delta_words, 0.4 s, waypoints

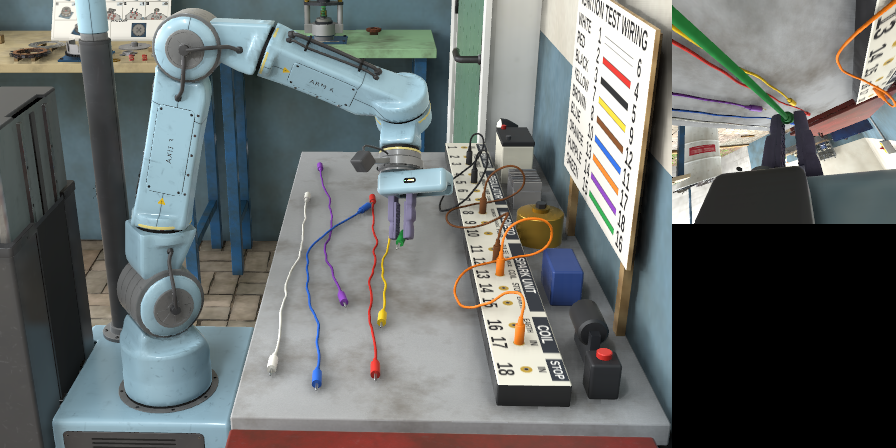R 85 512 1219, -5 83 -55, 90 -20 -39, 10. Base. Camera 597, 0 38 93, 100 1 0

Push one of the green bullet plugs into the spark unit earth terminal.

R right 13 up 45 near 33 tipaway 13 cw 15 tipright 16 close 10
